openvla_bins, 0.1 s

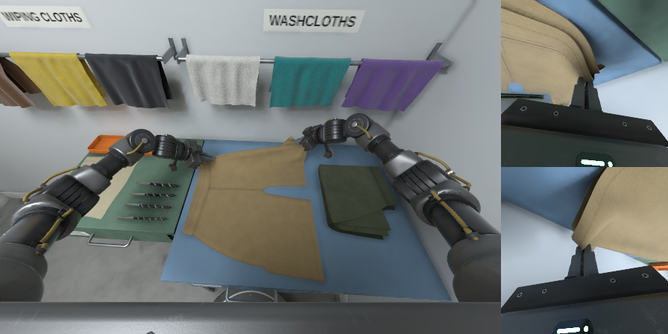R 218 -116 828, -39 4 92, -66 69 -30, 4. L -179 -38 799, 58 14 80, -37 -83 41, 4. Base. Head 0 50. Camera 1450, 0 -64 -77

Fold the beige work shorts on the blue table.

128 128 121 133 126 118 0 128 128 124 134 131 136 9 128 128 128 128 128
